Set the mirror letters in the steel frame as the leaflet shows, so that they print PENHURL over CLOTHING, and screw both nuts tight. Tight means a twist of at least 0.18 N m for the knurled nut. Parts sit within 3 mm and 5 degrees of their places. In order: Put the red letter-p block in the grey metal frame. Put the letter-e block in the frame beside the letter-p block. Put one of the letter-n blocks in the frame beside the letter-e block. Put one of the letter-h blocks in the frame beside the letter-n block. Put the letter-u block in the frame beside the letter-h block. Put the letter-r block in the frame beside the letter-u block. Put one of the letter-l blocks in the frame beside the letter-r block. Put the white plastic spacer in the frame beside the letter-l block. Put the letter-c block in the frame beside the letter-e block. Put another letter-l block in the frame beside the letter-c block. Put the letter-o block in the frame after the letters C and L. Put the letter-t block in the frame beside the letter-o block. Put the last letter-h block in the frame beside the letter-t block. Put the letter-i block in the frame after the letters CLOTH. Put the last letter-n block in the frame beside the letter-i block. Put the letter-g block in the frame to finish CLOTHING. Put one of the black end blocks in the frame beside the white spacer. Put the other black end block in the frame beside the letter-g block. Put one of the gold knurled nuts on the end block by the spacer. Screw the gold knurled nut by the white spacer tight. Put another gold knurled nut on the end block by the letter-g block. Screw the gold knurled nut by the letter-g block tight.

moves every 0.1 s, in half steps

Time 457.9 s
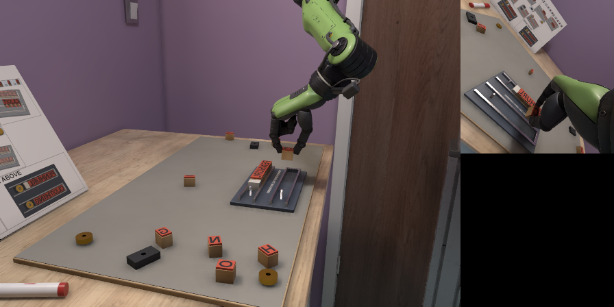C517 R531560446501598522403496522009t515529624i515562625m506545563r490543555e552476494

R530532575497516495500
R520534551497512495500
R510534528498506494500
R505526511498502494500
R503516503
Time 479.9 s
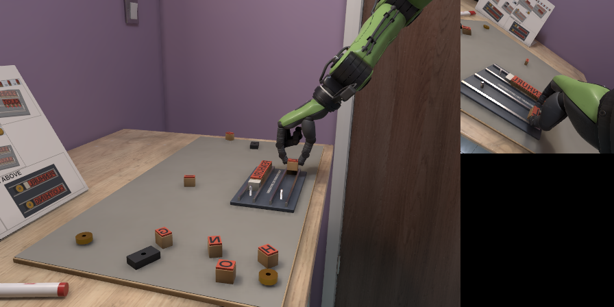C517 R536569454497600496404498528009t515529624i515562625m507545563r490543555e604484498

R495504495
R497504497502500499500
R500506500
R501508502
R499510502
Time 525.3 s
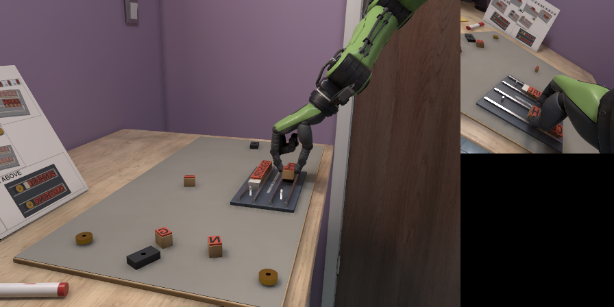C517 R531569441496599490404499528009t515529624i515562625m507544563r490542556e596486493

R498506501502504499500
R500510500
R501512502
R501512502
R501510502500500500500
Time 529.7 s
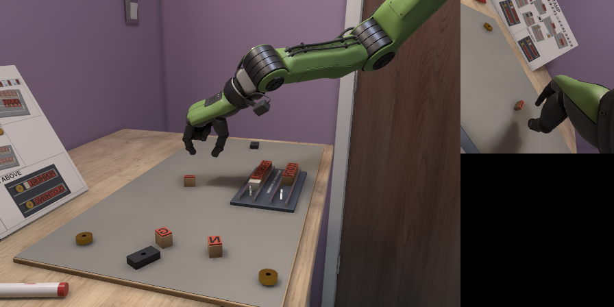C517 R485561446493592538400492503018t515523624i515570626m506543574r490540566e578507466

R455508510511500489500
R475520507504498493500
R493520506
R499514502498498501500
R502508501
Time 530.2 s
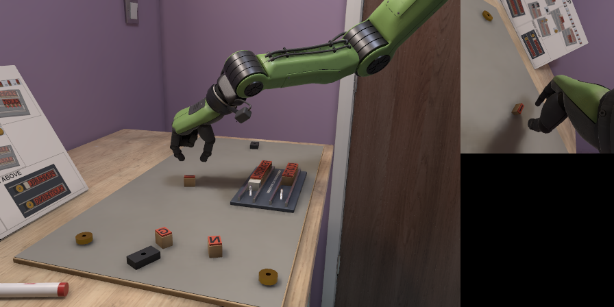C517 R480565447497591541400497501018t515523624i515570626m506543574r490540566e572509458

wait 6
R500498500
hold
hold
hold
R494510493498500499500
R491522488497500497500
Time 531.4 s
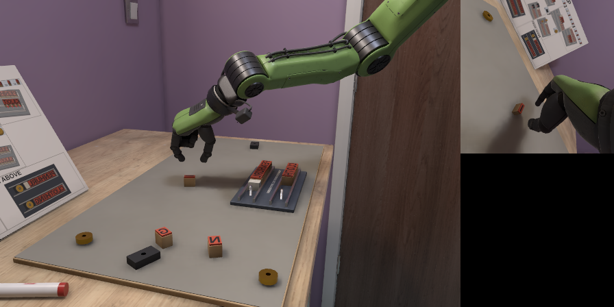C517 R480566447497592540400496501018t515523624i515570626m506543574r490540566e572509457

R490530486495500495500
R493530488495500497500
R497528495
R499524498498500499500t500504500i500495500
R500518500498500499500t500505500i500494500
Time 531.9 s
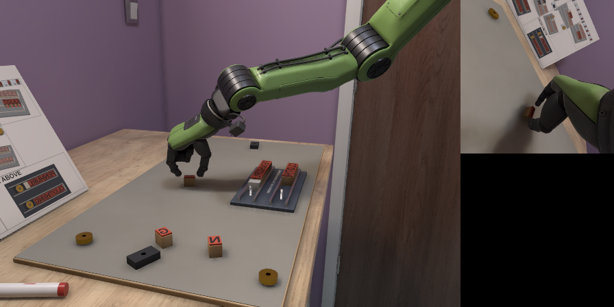C517 R478573445500593537400500502017t515524624i515570626m506543574r490540566e570511452

R499512498i500494500
Rt500504500i500494500
Rt500504500i500494500
Rt500503499i500495498
Rt501511497i502488496m500500498r500500498
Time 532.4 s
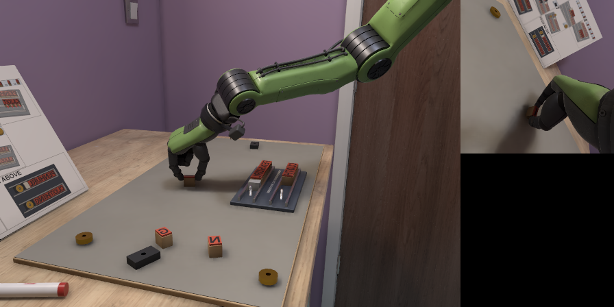C517 R478575444500593536400500501010t515528625i515564626m506543574r490540566e570512451

Rt501519494i503482493m500500497r500500497
Rt502520493i503482493
R500498500t502521493i503481493m500500497r500500497
R500486500502500501500t502520494m500500497r500500497
R502472501m500500497
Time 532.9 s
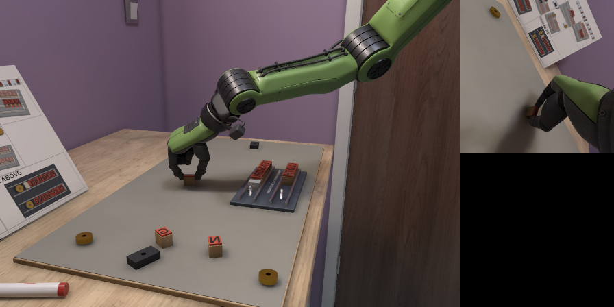C517 R478574444500593536400500501009t515529624i515562625m507544570r490540561e570511451

R509454504505504503500m500500497r500500497
R520444507505508503500
R550448516503518503500m500500497r500501497
R579460526501528504500
R601472529499530504500m500500497r500501498
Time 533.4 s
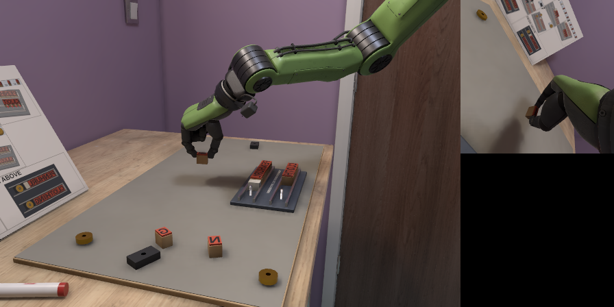C517 R485563447501592539401497510009t515529624i515562625m507544566r490541558e575508463

R606482525499528504500
R609492521499528502500
R608498519498528501500m500501499r500502499
R607502521500528500500
R608506525500528500500
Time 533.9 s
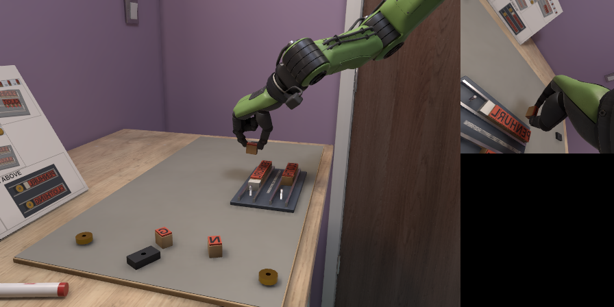C517 R515559454508593537407493536009t515529624i515562625m507544563r490543556e587501479

R607512527499526498500
R603518528501520496500
R587520524499512496500
R569518517499504496500
R539512508499502496500
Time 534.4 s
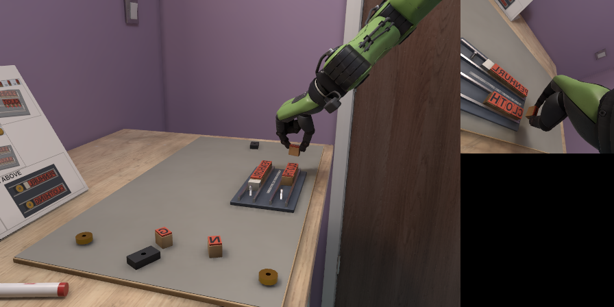C517 R539562461514593534413495549009t515529624i515562625m507545563r490544556e597494488

hold
hold
hold
R502500499
R502500499
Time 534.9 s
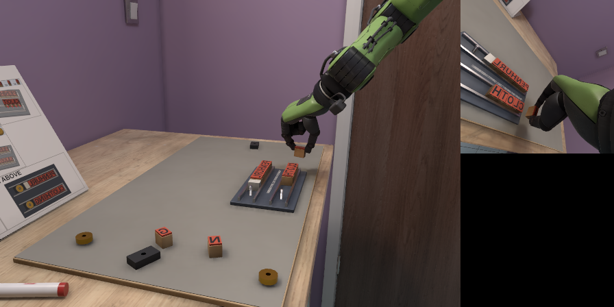C517 R541563461515593534413496550009t515529624i515562625m507545563r490544556e598494488

B500500505
B500500519
B500500538
R499500496500498500500 B500500553
B500500559
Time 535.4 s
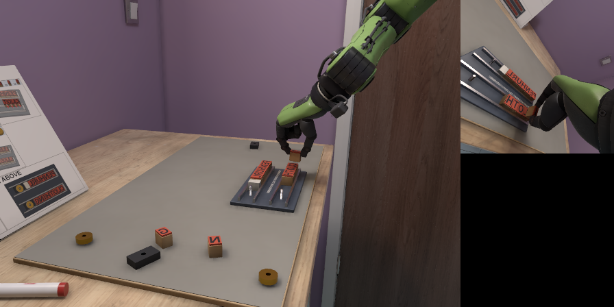C517 R535563450512593535409496541009t515529624i515562625m507545563r490544556e590494483

B500500555
B500500541
B500500521
R501500502
R501500504
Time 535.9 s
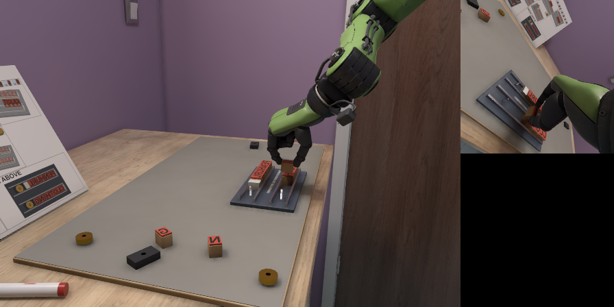C517 R529563435508593537405496529009t515529624i515562625m507545563r490544556e580494474

hold
hold
hold
R501516504498500499500
R502530508497500497500
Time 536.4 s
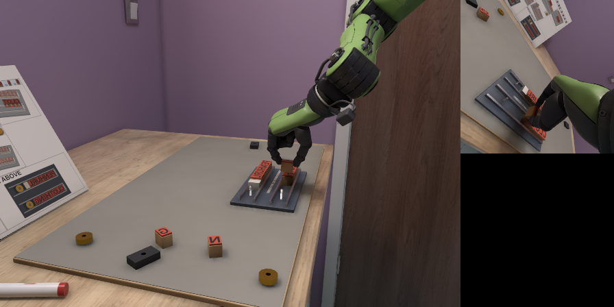C517 R529564436508593536405496530009t515529624i515562625m507545563r490544556e580494475

R503530510497502497500
R501518504
R500508500499500498500
hold
hold
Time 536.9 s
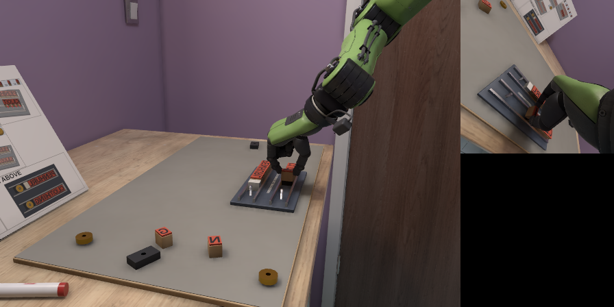C517 R530569437510593535405499530009t515529624i515562625m507545563r490544556e582496474

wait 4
R499500498
hold
R499500498
hold
hold
R501504502
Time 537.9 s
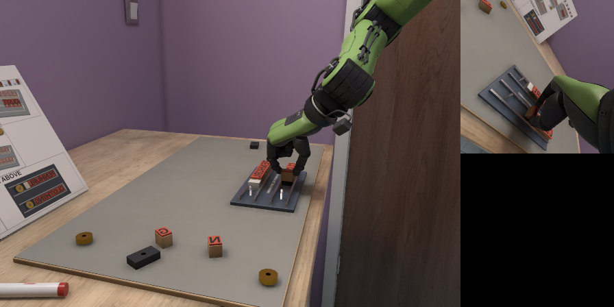C517 R530569437510593535405499530009t515529624i515562625m507545563r490544556e582496474

R501508504498500501500
R501512504
R501512502498500499500
R500512500
R500510500
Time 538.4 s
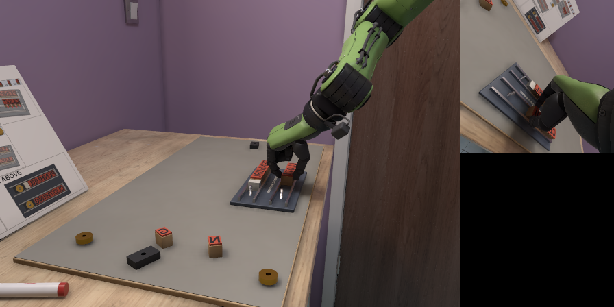C517 R530572438511594533405500530009t515529624i515562625m507545563r490544556e583497474

R501508502
R501506504500500500500
hold
R501500502
R501500502
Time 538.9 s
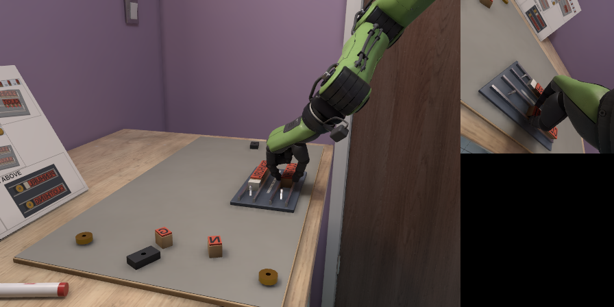C517 R530573438511594533405501530009t515529624i515562625m507545563r490544556e583497474

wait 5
R502500501
hold
hold
hold
Rt501510497i502491497
Rt499500500i500499500
Rt500498500i500501500
Rt500497500i500502500
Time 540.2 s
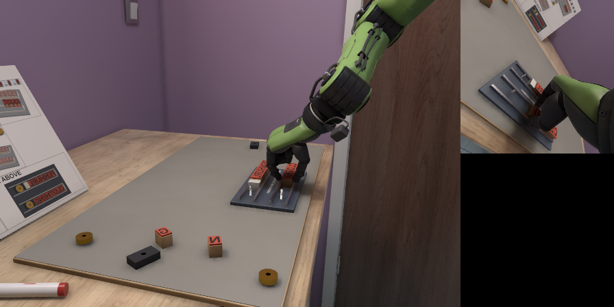C517 R530573438511594533405501530012t515528624i515564625m507545563r490544556e583497474

Rt500497500i500503500
Rt500496500i500506500m500500502r500499502
Rt500497500m500500506r500499505
R499500498m500498507r500499505
Rm500499507r500499505
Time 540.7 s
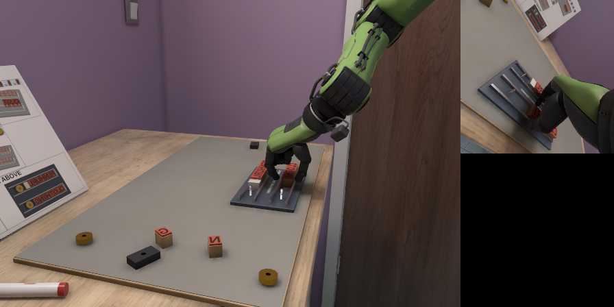C517 R530573439511594533405501530019t515523624i515570625m507544568r490542560e583497474

Rm499500505r500499505
Rr500499504
Rm500500502r500499503
Rr500499502
Rm500500501
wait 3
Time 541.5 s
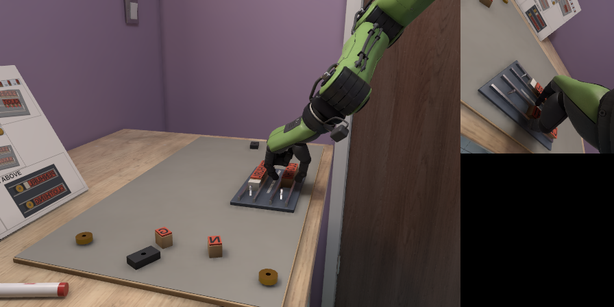C517 R530573439511594533405501530019t515523624i515571625m506543574r490540566e583497474

R500490500e500490500
R500472500e500474500
R500456500e498458501
R500450500e498452501
R500454500e500454500
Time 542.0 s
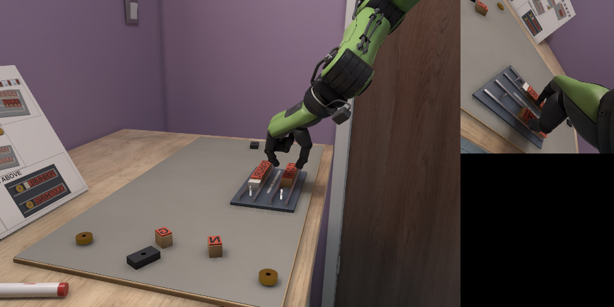C517 R530564438511594533405500530019t515523624i515571625m506543574r490540566e583490474

R500466500e502464499
R500484500e504480499
hold
hold
hold
hold
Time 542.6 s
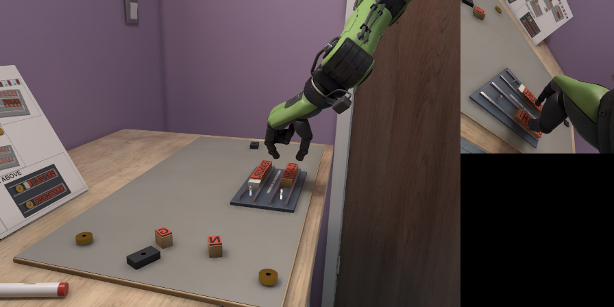C517 R530561439511594533405501530019t515523624i515571625m506543574r490540566e583485474

R495500505499506504500
R489500511496514507500
R484502519493520512500
R483502523492524515500
R490502525492528517500
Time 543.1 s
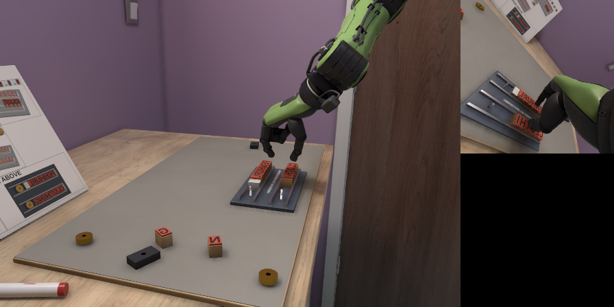C517 R527562442508596528410495542019t515523624i515571625m506543574r490540566e582484475

R496500524490530517500
R501500520490532517500
R502498516490532517500
R498498509492534517500
R488498501493534514500
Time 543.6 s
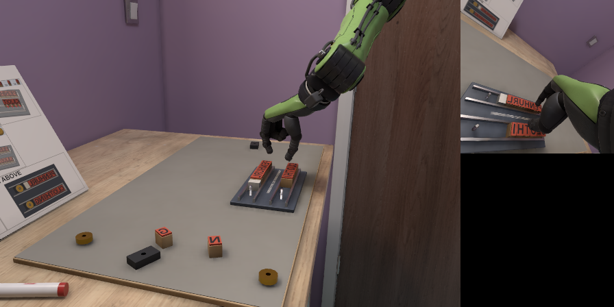C517 R526562446499598519427487567019t515523624i515571625m506543574r490540566e583483475

R472498489497534513500
R457496480499536511500
R444498469500536506500
R434498462499536502500
R430500456498536499500
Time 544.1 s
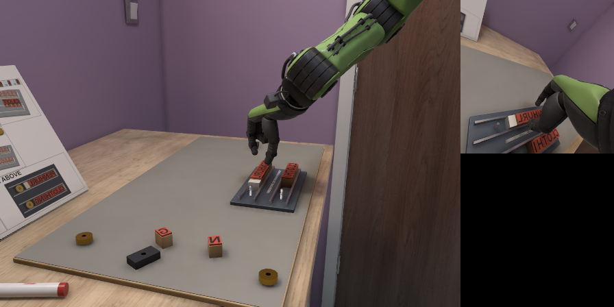C517 R515562440497598517453483586019t515523624i515571625m506543574r490540566e578495460

R434500455497536495500
R443500455496536493500
R449502458494536491500
R459506461494536491500
R467508463494534493500
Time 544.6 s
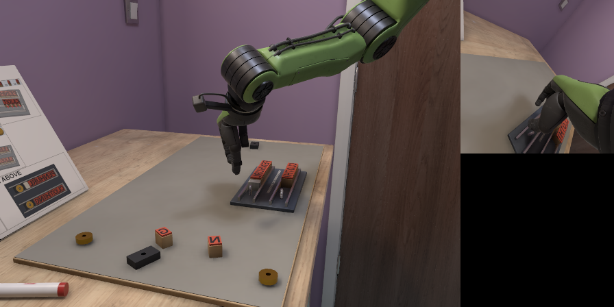C517 R501563428509599512482490598019t515523624i515571625m506543574r490540566e563501435

R479508466494534493500
R487510468496534493500
R495508472498530492500
R500506477498524494500
R501502487
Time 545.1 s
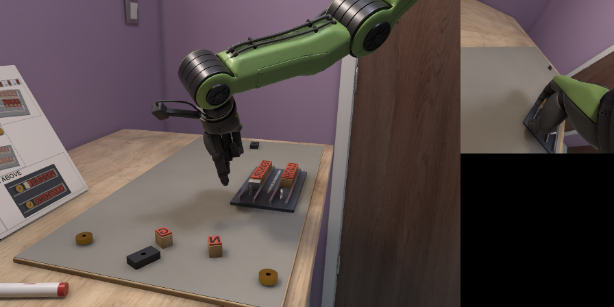C517 R498565420518598505509493599019t515523624i515571625m506543574r490540566e553497418

R501500496499504498500
hold
R502500501500500500500
hold
R500500500
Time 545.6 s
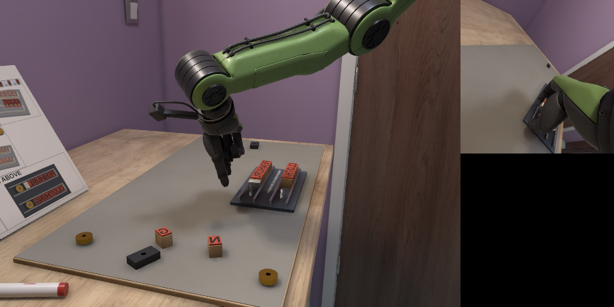C517 R498565420519598505511493599019t515523624i515571625m506543574r490540566e553497417

B500500502
B500500510
B500500527
R501500498 B500500545
R500500494 B500500559
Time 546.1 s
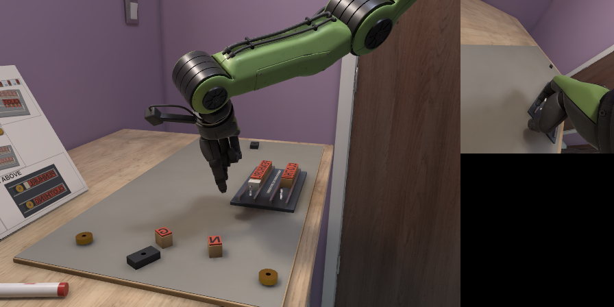C517 R497565410518598506504493600019t515523624i515571625m506543574r490540566e551496410

B500500565
R501498498 B500500565
B500500557
B500500543
B500500524
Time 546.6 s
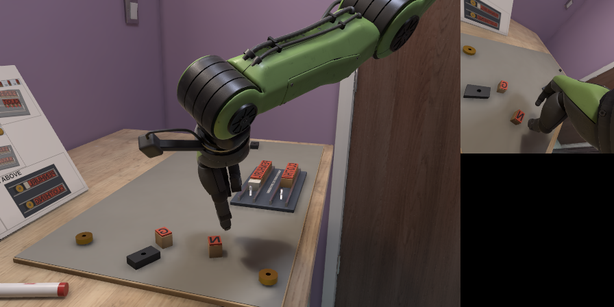C517 R497565376517598510484493598019t515523624i515571625m506543574r490540566e551497389

R499500502
R499500504
hold
R500500500
hold
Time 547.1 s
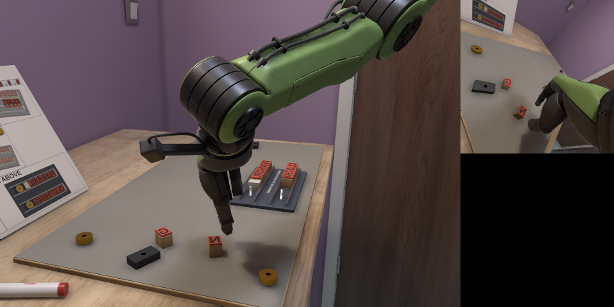C517 R498565375516598510482493598019t515523624i515571625m506543574r490540566e551497387

hold
R493512504
R484522509496502499500
R482528509496502499500
R485530504494502500500
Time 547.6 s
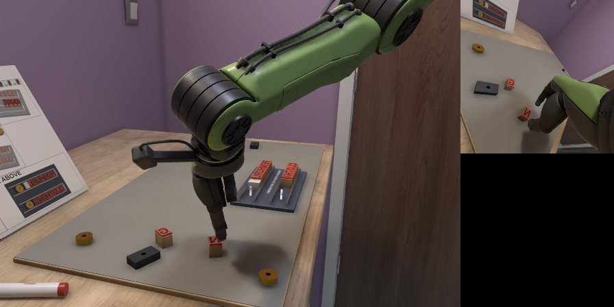C517 R495569376517598508483495598019t515523624i515571625m506543574r490540566e549494384

R492530502494500500500
R498524501t500504500i500496500
R501518502496500501500i500495500
R501512502t500504500
Rt500504500i500495500
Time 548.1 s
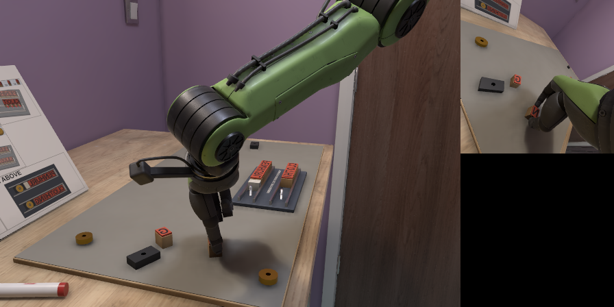C517 R494575377517598504483499599013t515527624i516567626m506543574r490540566e548492381

Ri500495500
R499500498t500504500i500495500
Rt500503499i500496498
Rt500510497i501489496m500500498r500500498
Rt502517494i503482493m500500497r500500497
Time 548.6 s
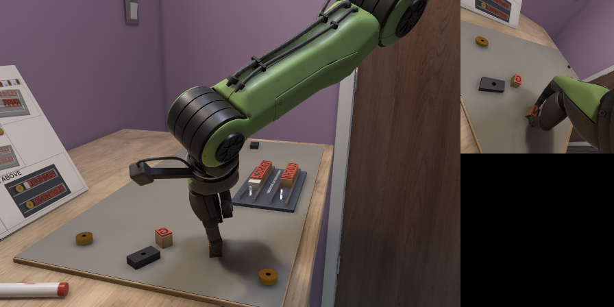C517 R494575376517598503483500599010t515528624i515563625m506544574r490540566e548492381

R500498500t502520494i503482494
R500490500i503482494m500500497r500500497
R500480500504500501500m500500497r500500497
R500466500506500500500m500500497
R501454504508498500500m500500497r500500497
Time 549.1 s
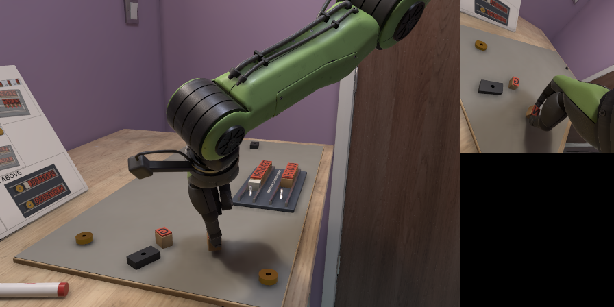C517 R494572376517598505483498599009t515530624i515563625m506544569r490540561e548493383

R499454521510496506500
R499460542513494511500m500500497r500501497
R503470557512490515500
R509480564511484518500m500500497r500501498
R516488566510480520500
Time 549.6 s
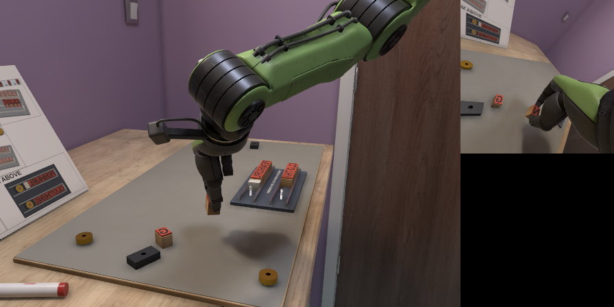C517 R494562387506598517477485596009t515530624i515563625m506544565r490541557e552498401

R521492565507478519500
R531498560505472517500m500501498r500501499
R536502559502468516500
R546504556500466515500
R553502552496464509500
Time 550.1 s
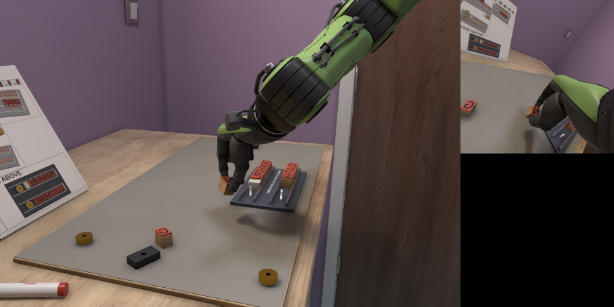C517 R501561403485597519456477587009t515530624i515563625m506545562r490543556e559497430

R561504550495464505500
R564502547494464500500
R568500546493464496500
R568498546495464491500
R560496548501466487500
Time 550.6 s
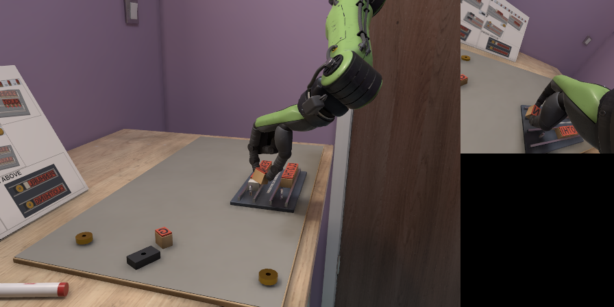C517 R517561415481598508430481569009t515530624i515563625m506545562r490543556e563481454

R548496549504466484500
R533500545508466483500
R520504542512468482500
R514508538512468482500
R514512536512470482500
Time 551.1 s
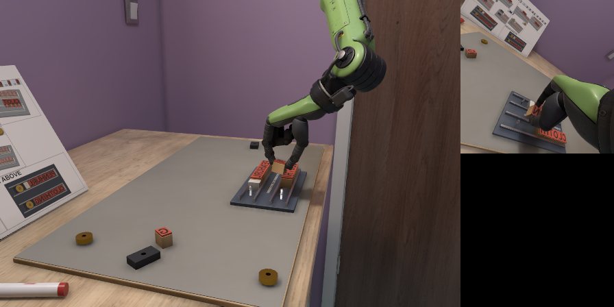C517 R525560426491599510412488547009t515530624i515563625m506545562r490543556e557462461

R516518531509474481500
R517524526507478481500
R513528519505486486500
R507530512504496491500
R503524505
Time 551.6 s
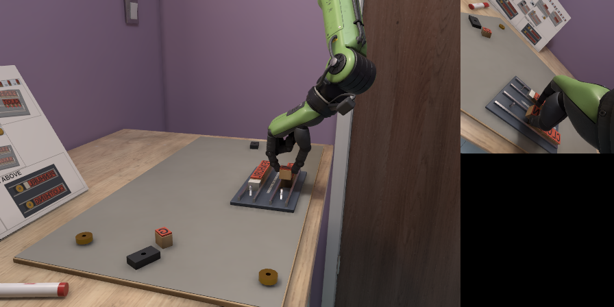C517 R529567433503599516404499529009t515530624i515563625m506545562r490543556e559461463

R503514503
R500506500
R500502500
hold
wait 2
R500502500
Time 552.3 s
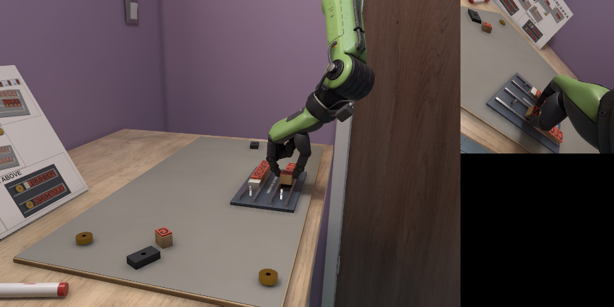C517 R529569434504598517404499529009t515530624i515563625m506545562r490543556e561464464

R498506499500498500500
R498510501501498498500
R500512500
R502512499
R500512500
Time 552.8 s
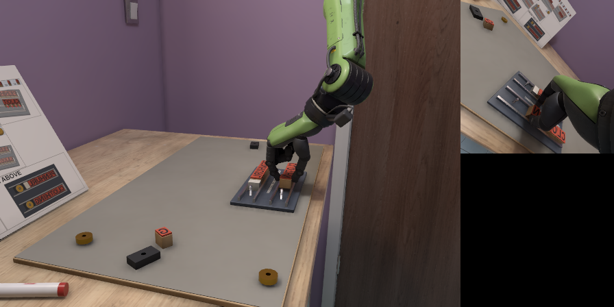C517 R529571434506598518404500528009t515530624i515563625m506545562r490543556e563467464

R501508502
R501504504500500500500
R501502504500500500500
hold
R501500502
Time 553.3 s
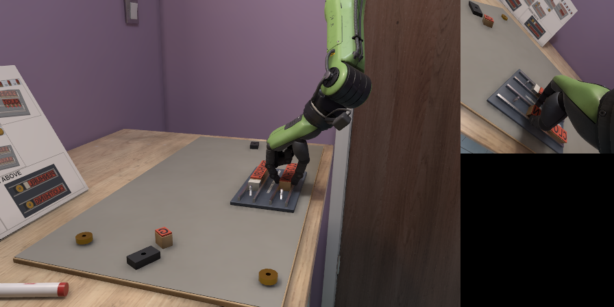C517 R529573434506598517404501529009t515530624i515563625m506545562r490543556e564468464

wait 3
Rt500509497i501490497
Rt501500500i500499500
Rt500498500i500502500
Rt500498500i500503500
Rt500497500i500504500
Rt500497500
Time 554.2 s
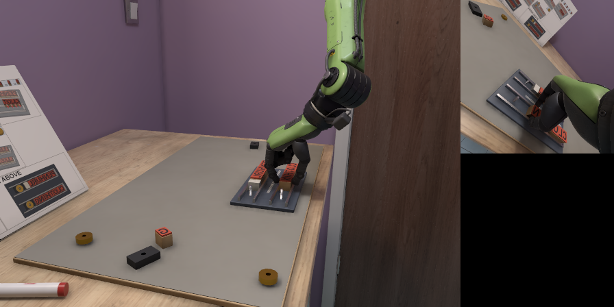C517 R529573434506598517404501529014t516527624i515566625m506545562r490543556e564468464

Rt500497500i500503500m500499503r500499503
Ri500502500m500498507r500499505
Rm500498508r500499505
Ri500501500m500499507r500499506
R502492499m500500503r500499505
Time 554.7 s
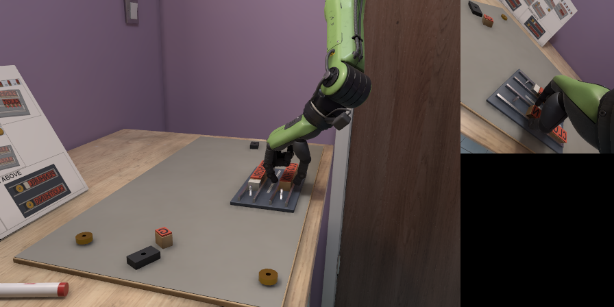C517 R529573434506598517404501529017t515524624i515570625m506542570r490541562e564468464

R499476498499500502500m500500502r500499504
R488464487496502507500m500500502
R469458471492506515500r500500501
R450460451487512520500m500501502
R432466439484518525500
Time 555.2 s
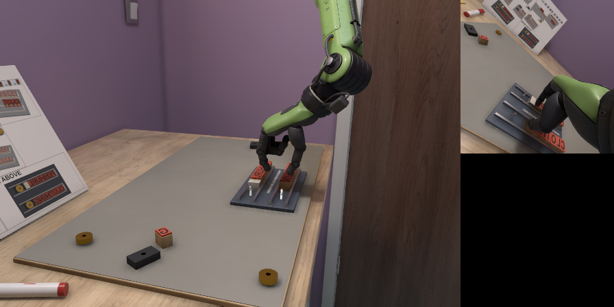C517 R523564429498599512406494533017t515524624i515570625m507542573r490540566e556460461

R423478429486522526500
R420488426490526523500
R422494426493526519500
R423498427495524514500
R424498431498524509500
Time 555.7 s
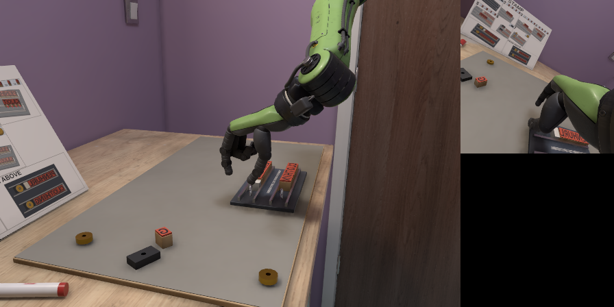C517 R503562410481598505417481553018t515524624i515570625m507543574r490540566e558479451

R422498434499524504500
R424496440500524500500
R425494445503526495500
R432492448503526489500
R443492449502524485500
